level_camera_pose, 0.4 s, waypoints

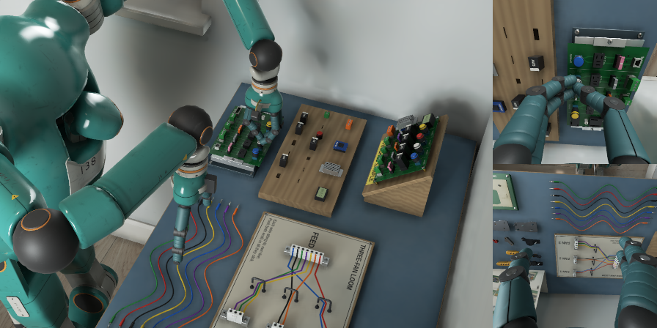R -49 1096 1016, 0 100 0, 24 0 97, 126, tips 0 -75 146, 12 74 147, -12 74 147. L 101 1293 1502, 3 100 -2, -94 3 33, 0, tips 0 4 144, 12 -5 147, -12 -6 146. Base. Camera 1357, 3 68 73, 100 -5 0
R488774504500600500524500597126t500500500i500500500m500500500 L525823625503600498406503533000t500500500i500500500m500500500 B500500500

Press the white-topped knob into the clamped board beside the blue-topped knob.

L524827626t500491496i500509496m500508497
